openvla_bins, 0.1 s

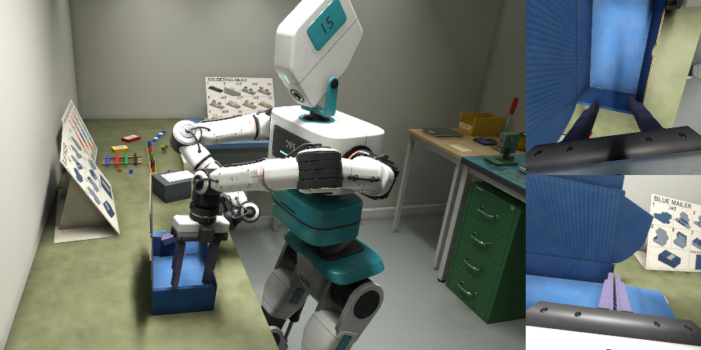R -283 191 1347, -95 31 -5, -17 -39 91, 2. L -177 260 1126, -21 95 25, 86 5 51, 70. Base. Camera 1564, 6 -93 -36

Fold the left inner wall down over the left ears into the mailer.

128 128 128 128 128 128 0 128 128 128 128 128 128 139 128 128 128
